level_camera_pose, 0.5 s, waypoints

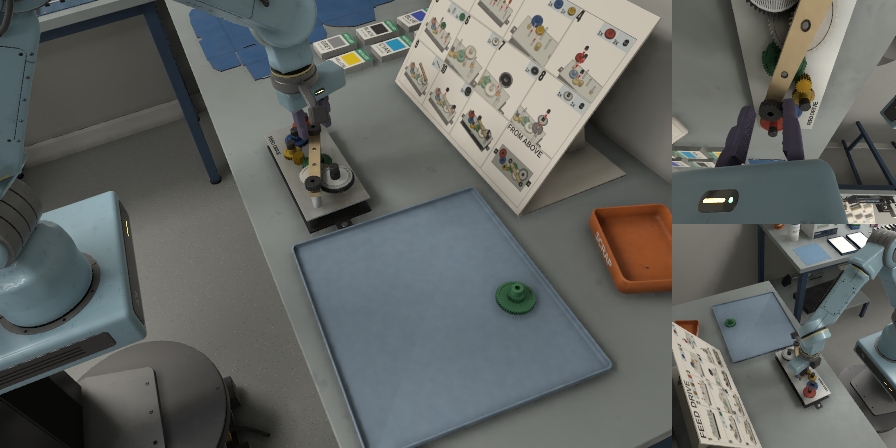R -111 504 683, 1 100 1, -81 1 -59, 33. Base. Camera 589, -9 73 68, 99 12 0
R472626421501600501419501441033 B500500500

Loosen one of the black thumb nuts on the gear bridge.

R472626425501600501410500544033
